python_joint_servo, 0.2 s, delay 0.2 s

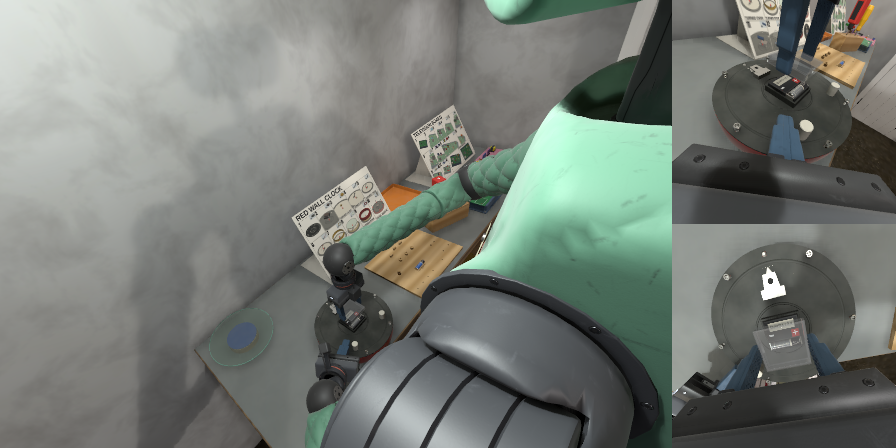R joints 45 39 -79 120 51 -90 76, 538 -72 105, -1 0 -100, 1 -100 0, 62. L joints -9 32 -38 118 49 -27 147, 494 8 53, 46 -79 -40, -86 -50 0, 0. Torso joints 895. Base. Camera 68 314 888, 61 -52 -60, -72 -67 -16
right.servo_j([0.778, 0.688, -1.372, 2.093, 0.886, -1.577, 1.333])
right.gripper.move(0.062)
left.servo_j([-0.151, 0.567, -0.663, 2.059, 0.847, -0.474, 2.559])
left.gripper.move(0.000)
torso.move(0.895)
base.move(0.000, 0.000, 0.000)

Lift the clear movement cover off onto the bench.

right.servo_j([0.798, 0.739, -1.349, 2.053, 0.927, -1.539, 1.253])
right.gripper.move(0.052)
left.servo_j([-0.157, 0.556, -0.653, 2.062, 0.819, -0.510, 2.577])
